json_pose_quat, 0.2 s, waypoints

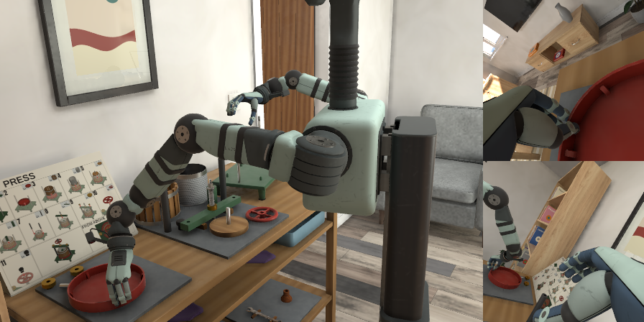R 424 -301 352, 7 67 -74, 60 57 57, 59, tips 13 3 105, 18 75 106, 3 75 105, -10 76 102. L 525 296 34, -1 1 -100, 45 -89 -1, 0, tips 16 -36 103, 17 -47 105, 2 -40 103, -10 -35 99. Base. Camera -95 1014 643, 36 -89 -30, -93 -36 -5
{"right": {"position": [0.424, -0.301, 0.352], "rotation": [0.084, -0.305, -0.882, -0.350], "gripper": 0.059, "thumb": [0.013, 0.003, 0.105], "index": [0.018, 0.075, 0.106], "middle": [0.003, 0.075, 0.105], "ring": [-0.010, 0.076, 0.102]}, "left": {"position": [0.525, 0.296, 0.034], "rotation": [0.005, -0.973, -0.231, 0.004], "gripper": 0.000, "thumb": [0.016, -0.036, 0.103], "index": [0.017, -0.047, 0.105], "middle": [0.002, -0.040, 0.103], "ring": [-0.010, -0.035, 0.099]}, "base": [0.000, 0.000, 0.000]}

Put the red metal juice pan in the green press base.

{"right": {"position": [0.424, -0.301, 0.353], "rotation": [0.086, -0.311, -0.878, -0.354], "gripper": 0.060, "thumb": [0.012, 0.003, 0.105], "ring": [-0.010, 0.077, 0.102]}, "left": {"position": [0.553, 0.304, 0.035], "rotation": [-0.001, -0.997, -0.076, 0.003], "thumb": [0.015, -0.068, 0.082], "index": [0.016, -0.022, 0.092], "middle": [0.004, -0.034, 0.099], "ring": [-0.010, -0.036, 0.100]}, "base": [0.001, 0.000, 0.000]}
